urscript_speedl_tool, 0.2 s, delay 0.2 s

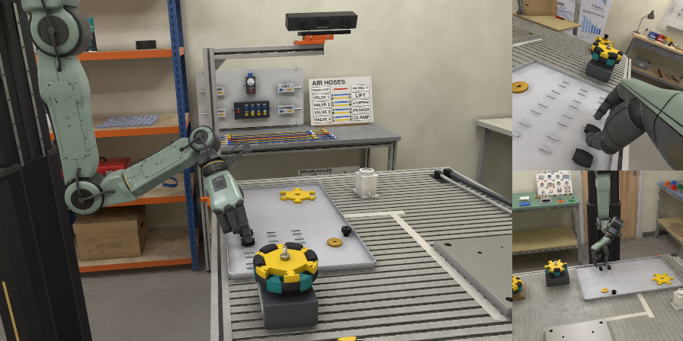R -43 472 979, 32 95 3, 10 0 -100, 16, tips 20 31 149, 20 81 151, 8 52 89, -14 48 79. Base. Camera 517, -1 30 95, 100 4 0

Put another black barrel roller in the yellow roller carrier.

speedl(in_tool([-0.008, 0.000, 0.025, 0.00, 0.00, 0.00]), a=5)
rq_move(219)
set_thumb([0.000, 0.000, 0.000])
set_index([0.000, 0.000, 0.000])
set_middle([0.000, 0.000, 0.000])
set_ring([0.000, 0.000, 0.000])
set_base([0.000, 0.000, 0.00])
